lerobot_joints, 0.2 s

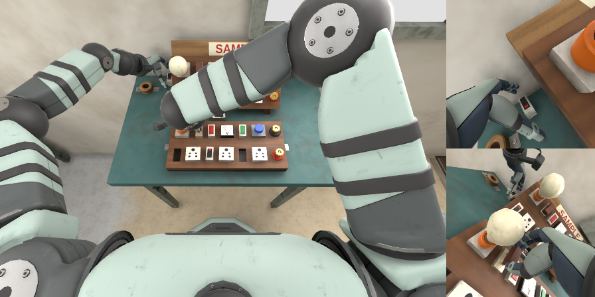R joints 129 -16 58 102 58 5 27, 456 78 79, 0 0 -100, 100 -1 0, 32, tips 13 17 104, 20 61 105, 5 61 105, -8 36 47. L joints 89 40 83 66 36 0 -55, 685 211 50, 7 -39 -92, -100 -1 -7, 81, tips 13 11 103, 18 -96 101, 3 -93 105, -8 -34 55. Torso joints 658. Base. Head 0 63. Camera 118 2 571, 45 0 -89, 0 -100 0
{"right_j1.pos": 128.8, "right_j2.pos": -15.9, "right_j3.pos": 58.1, "right_j4.pos": 101.9, "right_j5.pos": 58.4, "right_j6.pos": 4.7, "right_j7.pos": 26.7, "right_grip.pos": 40, "right_thumb_x.pos": 13.0, "right_thumb_y.pos": 16.7, "right_thumb_z.pos": 104.4, "right_index_x.pos": 19.6, "right_index_y.pos": 61.0, "right_index_z.pos": 105.2, "right_middle_x.pos": 5.2, "right_middle_y.pos": 61.2, "right_middle_z.pos": 104.8, "right_ring_x.pos": -8.4, "right_ring_y.pos": 35.8, "right_ring_z.pos": 46.8, "left_j1.pos": 88.8, "left_j2.pos": 39.8, "left_j3.pos": 82.6, "left_j4.pos": 66.0, "left_j5.pos": 35.7, "left_j6.pos": -0.3, "left_j7.pos": -54.8, "left_grip.pos": 100, "left_thumb_x.pos": 12.6, "left_thumb_y.pos": 10.6, "left_thumb_z.pos": 103.2, "left_index_x.pos": 18.3, "left_index_y.pos": -95.8, "left_index_z.pos": 101.4, "left_middle_x.pos": 2.8, "left_middle_y.pos": -93.2, "left_middle_z.pos": 104.9, "left_ring_x.pos": -8.2, "left_ring_y.pos": -34.2, "left_ring_z.pos": 55.2, "t1.pos": 658.1, "forward.pos": 0.0, "left.pos": 0.0, "turn_left.pos": 0.0, "pan.pos": 0.0, "tilt.pos": 63.0}

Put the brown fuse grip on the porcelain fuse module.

{"right_j1.pos": 128.8, "right_j2.pos": -15.6, "right_j3.pos": 57.9, "right_j4.pos": 102.2, "right_j5.pos": 58.3, "right_j6.pos": 4.8, "right_j7.pos": 26.5, "right_grip.pos": 21, "right_thumb_x.pos": 16.6, "right_thumb_y.pos": 49.4, "right_thumb_z.pos": 92.5, "right_index_x.pos": 17.9, "right_index_y.pos": 43.1, "right_index_z.pos": 100.2, "right_middle_x.pos": 4.5, "right_middle_y.pos": 45.0, "right_middle_z.pos": 98.9, "right_ring_x.pos": -8.3, "right_ring_y.pos": 35.3, "right_ring_z.pos": 47.1, "left_j1.pos": 88.8, "left_j2.pos": 39.8, "left_j3.pos": 82.6, "left_j4.pos": 66.0, "left_j5.pos": 35.7, "left_j6.pos": -0.3, "left_j7.pos": -54.8, "left_grip.pos": 100, "left_thumb_x.pos": 12.6, "left_thumb_y.pos": 10.4, "left_thumb_z.pos": 103.6, "left_index_x.pos": 18.2, "left_index_y.pos": -95.9, "left_index_z.pos": 101.4, "left_middle_x.pos": 2.9, "left_middle_y.pos": -92.6, "left_middle_z.pos": 105.0, "left_ring_x.pos": -8.1, "left_ring_y.pos": -34.2, "left_ring_z.pos": 55.3, "t1.pos": 658.1, "forward.pos": 0.2, "left.pos": 0.1, "turn_left.pos": 0.0, "pan.pos": 0.0, "tilt.pos": 63.0}
